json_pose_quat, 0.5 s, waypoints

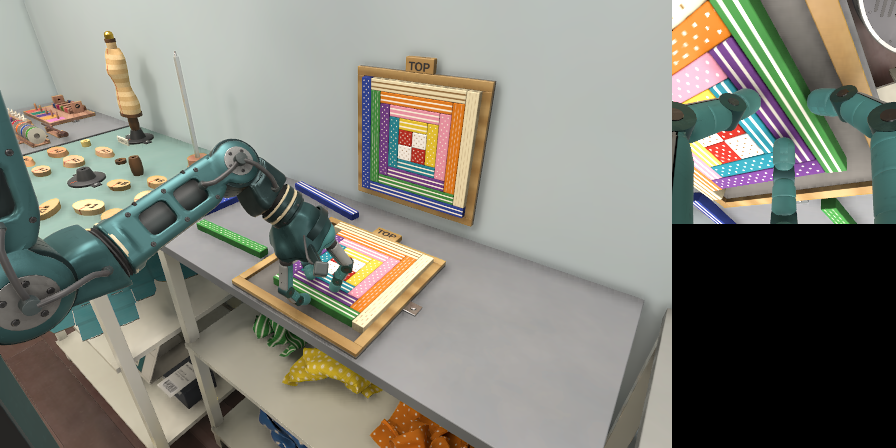R 374 91 35, 18 10 -98, -84 53 -11, 41, tips 0 -29 152, 25 14 152, -25 15 152. Base. Camera 216 -421 472, 31 80 -52, 93 -38 -3
{"arm": {"position": [0.374, 0.091, 0.035], "rotation": [0.104, -0.486, 0.868, -0.003], "gripper": 0.041, "thumb": [0.000, -0.029, 0.152], "index": [0.025, 0.014, 0.152], "middle": [-0.025, 0.015, 0.152]}, "base": [0.000, 0.000, 0.000]}

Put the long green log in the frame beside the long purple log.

{"arm": {"position": [0.364, 0.106, 0.050], "rotation": [0.096, -0.519, 0.849, -0.007], "index": [0.024, 0.013, 0.152], "middle": [-0.026, 0.015, 0.152]}, "base": [0.001, 0.000, -0.001]}
